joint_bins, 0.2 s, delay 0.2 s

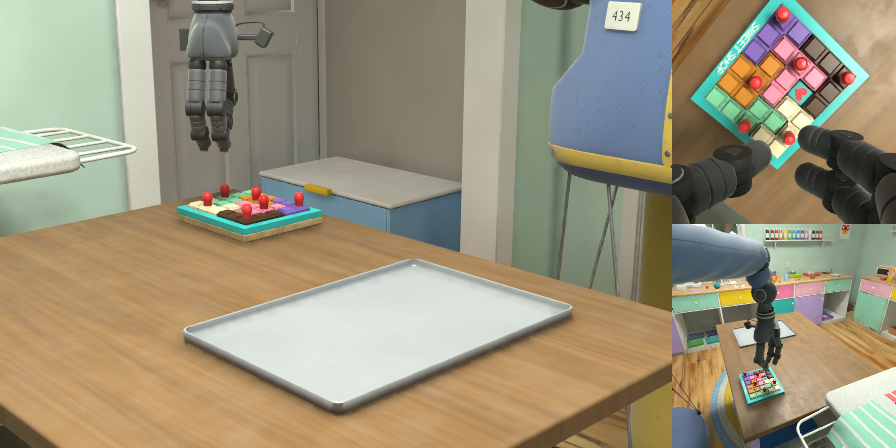R joints 127 59 -124 119 -80 15 105, 641 -405 136, 1 0 -100, 76 66 1, 18, tips 0 -21 177, 15 20 178, -15 20 178. Torso joints 552. Camera 1444 832 408, -62 -74 -27, -77 64 -1

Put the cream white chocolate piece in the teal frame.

148 122 115 135 134 139 137 30 128 128 128 128 128 128 128 128 128 128
